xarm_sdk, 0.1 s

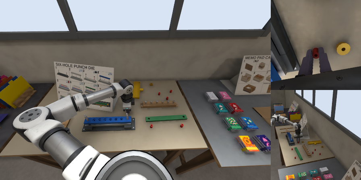R 649 35 20, 1 0 -100, 100 0 1, 14. Base. Camera 251 -3 612, 71 -2 -71, -3 -100 0
arm.set_servo_cartesian([649.0, 35.4, 19.9, 179.7, 0.2, 90.3])
arm.set_gripper_position(107)
base.move(0.0, 0.0, 0.0)

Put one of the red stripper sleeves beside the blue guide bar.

arm.set_servo_cartesian([649.0, 35.4, 23.4, 179.7, 0.2, 90.3])
arm.set_gripper_position(0)
base.move(0.0, -0.1, 0.0)
